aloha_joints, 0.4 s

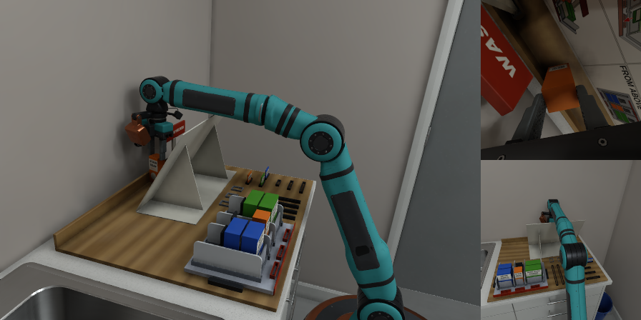R joints 17 21 65 1 93 -74, 835 -236 116, 1 2 -100, -83 55 0, 42. Base. Camera 560 901 554, -1 -93 -36, -100 -1 6
[0.301, 0.374, 1.138, 0.018, 1.621, -1.285, 0.38, 0.000, 0.000, 0.000]

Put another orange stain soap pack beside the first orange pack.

[0.301, 0.382, 1.070, 0.018, 1.680, -1.284, 0.36, 0.000, 0.000, 0.000]
